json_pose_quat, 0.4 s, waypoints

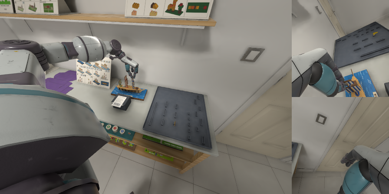R 648 -246 496, 0 0 -100, 100 0 0, 119, tips 21 -14 152, 30 130 154, 6 130 155. L 581 664 191, 0 -5 -100, -72 70 -3, 0, tips 22 -46 153, 25 -65 155, 9 -55 81. Base. Head 48 44. Camera 175 61 639, 49 53 -69, 74 -68 0
{"right": {"position": [0.648, -0.246, 0.496], "rotation": [0.001, -0.707, -0.707, -0.001], "gripper": 0.119, "thumb": [0.021, -0.014, 0.152], "index": [0.030, 0.130, 0.154], "middle": [0.006, 0.130, 0.155]}, "left": {"position": [0.581, 0.664, 0.191], "rotation": [0.013, 0.389, -0.921, 0.024], "gripper": 0.000, "thumb": [0.022, -0.046, 0.153], "index": [0.025, -0.065, 0.155], "middle": [0.009, -0.055, 0.081]}, "base": [0.000, 0.000, 0.000], "head": [0.829, 0.767]}

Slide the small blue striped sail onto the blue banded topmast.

{"left": {"position": [0.581, 0.664, 0.181], "rotation": [0.011, 0.389, -0.921, 0.028], "thumb": [0.023, -0.052, 0.152], "index": [0.026, -0.057, 0.153]}}
